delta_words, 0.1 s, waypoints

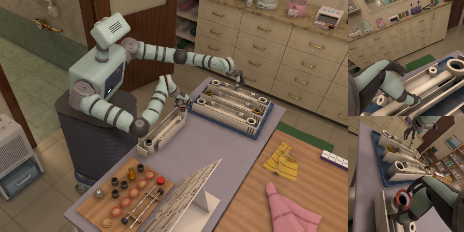R 90 1046 1161, 0 100 0, 100 0 7, 24, tips 13 14 91, 13 64 92, 5 38 53. L 437 1036 1348, 32 90 -30, -50 -11 -86, 66, tips 13 0 104, 18 -79 105, 3 -79 105. Base. Camera 1968, 3 69 72, 100 -4 0

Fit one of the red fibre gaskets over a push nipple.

R down 8 near 4 tipaway 0 close 15t501508498i501492497m500500501 L right 0 tipleft 1 close 1t500500500i500500499m500500500 B500500500
